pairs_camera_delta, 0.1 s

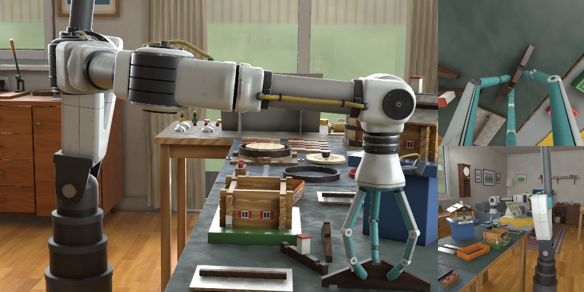R 264 209 1168, 0 99 16, -10 16 -98, 26, tips 0 -7 199, 22 14 200, -22 14 199. Base. Camera 425, 1 -99 -16

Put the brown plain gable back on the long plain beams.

position x=+0 y=+0 z=+0 grip=-15 thumb thumb_x=+0 thumb_y=+8 thumb_z=-3 index index_x=-3 index_y=-6 index_z=-1 middle middle_x=+2 middle_y=-6 middle_z=-1 | base forward=+0 left=+0 turn_left=+0.0
